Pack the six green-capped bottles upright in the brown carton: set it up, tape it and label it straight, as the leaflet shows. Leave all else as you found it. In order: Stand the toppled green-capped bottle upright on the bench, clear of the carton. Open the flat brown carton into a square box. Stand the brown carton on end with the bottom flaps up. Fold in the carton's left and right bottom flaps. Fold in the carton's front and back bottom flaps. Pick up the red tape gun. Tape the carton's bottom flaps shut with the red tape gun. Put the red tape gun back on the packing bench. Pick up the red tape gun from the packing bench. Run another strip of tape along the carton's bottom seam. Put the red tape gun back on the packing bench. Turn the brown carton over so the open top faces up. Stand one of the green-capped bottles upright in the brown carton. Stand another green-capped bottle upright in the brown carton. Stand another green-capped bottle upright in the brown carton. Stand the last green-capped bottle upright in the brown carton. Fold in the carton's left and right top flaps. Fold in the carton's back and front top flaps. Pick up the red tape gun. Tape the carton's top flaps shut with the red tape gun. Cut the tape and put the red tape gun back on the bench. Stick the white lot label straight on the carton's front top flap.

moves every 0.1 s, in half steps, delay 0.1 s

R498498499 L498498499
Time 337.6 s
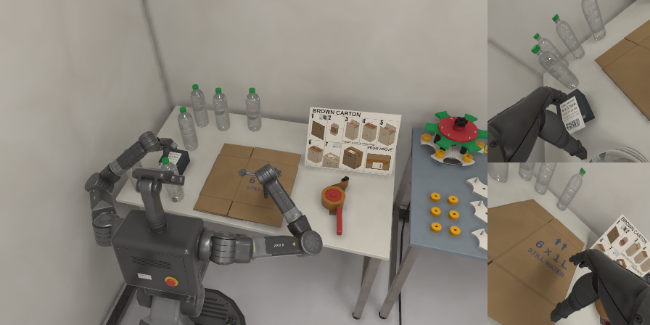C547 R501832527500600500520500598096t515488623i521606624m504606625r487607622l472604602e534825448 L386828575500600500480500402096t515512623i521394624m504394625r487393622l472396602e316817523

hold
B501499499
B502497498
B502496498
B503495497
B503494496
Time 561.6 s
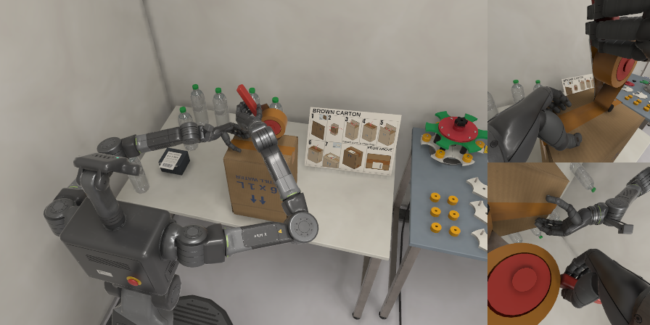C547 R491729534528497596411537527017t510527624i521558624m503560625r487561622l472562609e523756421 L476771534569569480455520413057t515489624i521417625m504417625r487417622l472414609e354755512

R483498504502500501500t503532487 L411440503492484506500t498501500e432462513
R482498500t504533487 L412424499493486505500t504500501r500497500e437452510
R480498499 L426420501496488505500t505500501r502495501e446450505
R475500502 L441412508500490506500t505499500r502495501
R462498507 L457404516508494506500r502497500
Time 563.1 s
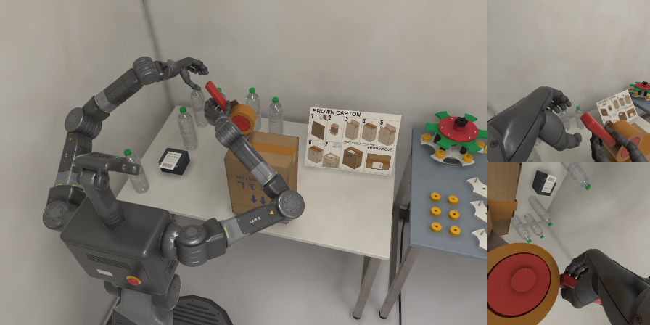C547 R461729543528496596411538527017t512527624i521558624m504560625r487561622l472562609e514758443 L443702552558581509469532410057t515489624i521417625m504417625r487416621l472414609e342715508

R446500512t508533487 L479406524516496506500e534450469
R454500511498500496500i500494498 L486440514510498503500
R463500510495500488500 L493476505
R474502507492500475500
R482500503490500468500
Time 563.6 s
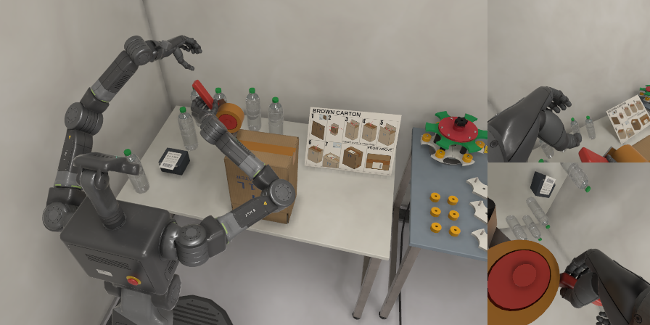C547 R449729546528497596414545526017t514527624i521559625m504560625r487561622l472561609e508756453 L440686556554582517469539413057t515489624i521417625m504417625r487416621l472414609e348704501

R486502501490500465500
R480506502490500465500i499490497l500498500
R468518507490500465500
R454528511491500464500t502529488i499487495l501498500
R450534513491500464500e465478536
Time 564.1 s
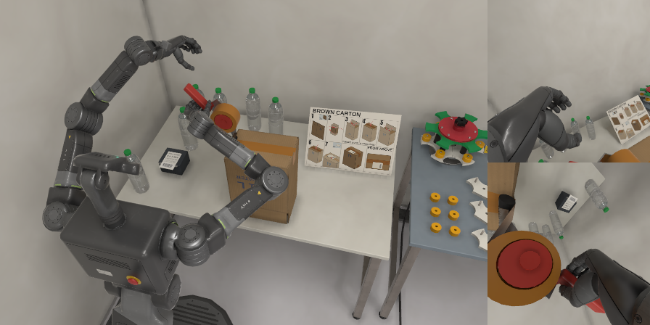C547 R443733548527497596434572521016t517530624i521562626m504560625r487559621l471558609e503748459 L440686556554582518469539413057t515489624i521417625m504417625r487416621l472414609e348704502

R447536513490500465500
R448534511490500465500
R447534510490500465500
R450532510490500465500
R448532511490500465500t501529488m501490495l501499500
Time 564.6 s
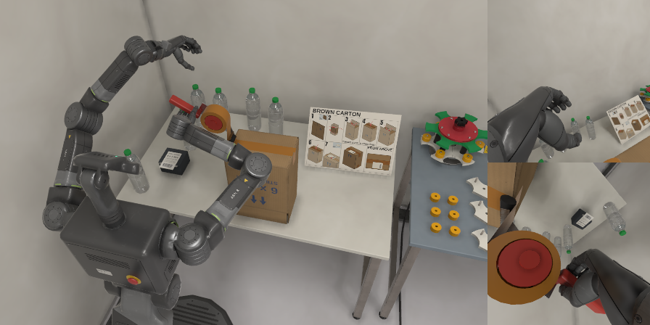C547 R430743552526497597462591513016t517530624i521562625m504560625r487559621l472557609e491743470 L440687557554582518469539413057t515489624i521417625m504417625r487416621l472414609e348704502

R448532511491500464500
R451534511490500463500t499528489i499484495m501489495
R455534509490500463500t490522491i499475492m501490495
R462536507490500463500t485520492i501475493
R473548504488500461500t485520491i501473491
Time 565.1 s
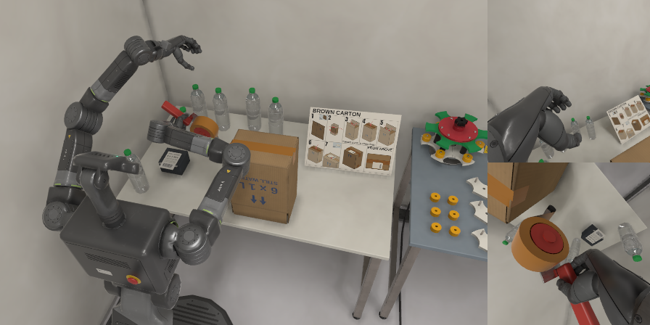C547 R417753555525497597494600505012t527537622i519569627m504558625r488555620l473556609e475739478 L440687557554582518469539413057t515489624i521417625m504417625r487416621l472414609e348704502

R489556501488500461500t484521491i501474491m500492496
R497562497488500461500t483521491i500475492
R500562497488500464500
R498562499488500464500t484521490i500475491m501490495
R498560499488500461500
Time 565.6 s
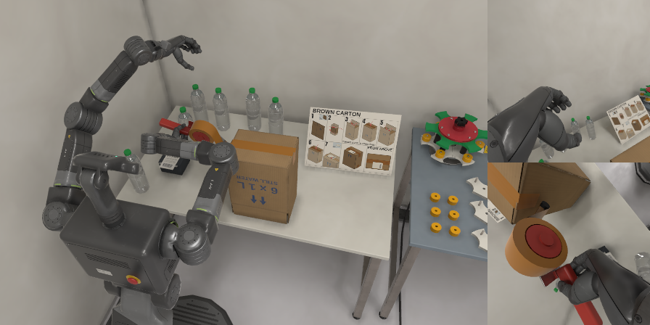C547 R415769556524498597527596496014t523535623i520568627m503560625r488555620l473556609e464741482 L440686557554582518469539413057t515489624i521417625m504417625r487416621l472414609e348704502

R497562497488500461500t484522490m501489494e461534509
R498562496488500461500e462554507
R498562496488500461500e465560504
R500558497490500465500e463552503
R498536499494500476500e473534501
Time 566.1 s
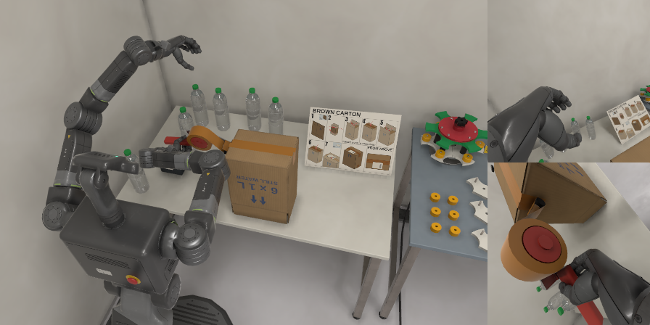C547 R414787556523499597557581487015t520534623i519567626m503561625r488556620l473556609e455751484 L440687557555582518469539413057t515489624i521417625m504417625r487416621l472414609e348704502

R500508497
hold
R501496496
R503496497498500499500
hold
L503498497
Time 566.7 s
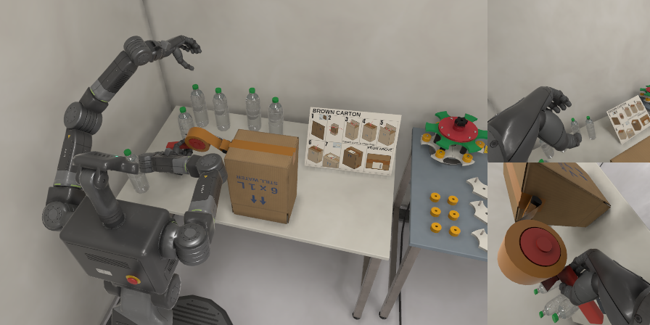C547 R414790556523499597563577486015t519534623i519566626m503561626r488557621l473556609e452756484 L440686557555582518469539413057t515489624i521417625m504417625r487416621l472414609e347704502

R500496497 L505498494
L505498494
hold
hold
L523530482495504503500t500501500i500499500r500499500l500499500
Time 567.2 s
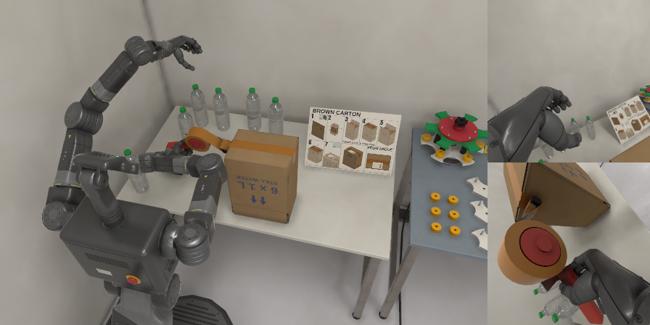C547 R414790556523499597563577486015t519534623i519566626m503561626r488557621l473556609e452756484 L441687556555582518469539413057t515489624i521417625m504417625r487416621l472414609e348704502

L546564468489510507500t500507500i500493500m500494500r500494500l500494499
L559582464487512510500t500512500i500488500m500488500r500488500l500490497
L559582464487512510500t500514500i500486500m500486500r500487500l500489496
L558582462485512508500r500490500
L555580460485512508500
